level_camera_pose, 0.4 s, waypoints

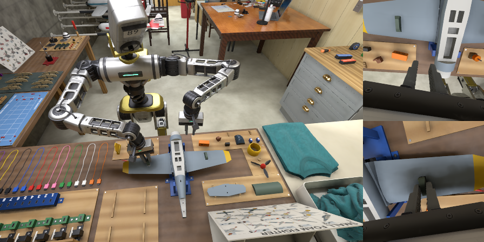R -169 763 460, 19 98 -5, -97 18 -14, 13. L 44 674 563, 0 100 0, -100 0 6, 24. Base. Camera 851, 0 72 69, 100 0 0
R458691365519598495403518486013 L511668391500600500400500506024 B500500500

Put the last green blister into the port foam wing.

R458691365505600498401505487000
